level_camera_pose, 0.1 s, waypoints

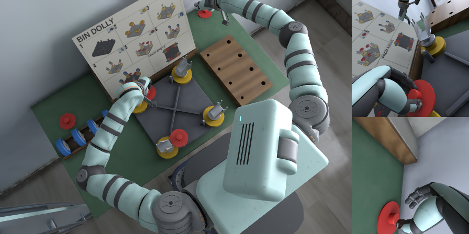R 136 1036 796, 8 88 46, -98 0 18, 32, tips 13 17 104, 20 62 105, 5 62 105. L -114 1006 385, 3 100 -4, -18 -4 -98, 15, tips 12 -24 104, 19 -51 104, 5 -51 104. Base. Camera 1089, 0 96 26, 100 0 0
R534759449508588546402500518032t500500500i500500500m500500500 L472752346503600496482496402015t500500500i500500500m500500500 B500500500

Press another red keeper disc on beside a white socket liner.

R534759450508589545402500517033m500499500 L471754346503600495481495402000t502482494i500507498m500506497
